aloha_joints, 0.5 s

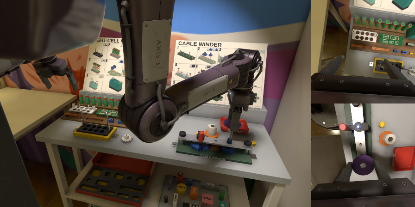R joints -1 -4 42 105 -11 -102 62, 352 -446 125, 0 0 -100, 100 -5 0, 57. L joints -20 1 -2 127 0 -87 2, 408 218 184, 34 0 -94, 0 -100 0, 110. Torso joints 881. Base. Camera -238 -291 457, 89 16 -43, 19 -98 1
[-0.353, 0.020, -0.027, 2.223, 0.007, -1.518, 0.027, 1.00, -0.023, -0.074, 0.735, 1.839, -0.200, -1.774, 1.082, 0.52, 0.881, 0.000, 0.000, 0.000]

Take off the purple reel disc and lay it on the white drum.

[-0.355, 0.019, -0.027, 2.225, 0.007, -1.518, 0.027, 1.00, 0.098, 0.039, 0.485, 1.559, -0.126, -1.664, 1.263, 0.43, 0.881, 0.000, 0.000, 0.000]
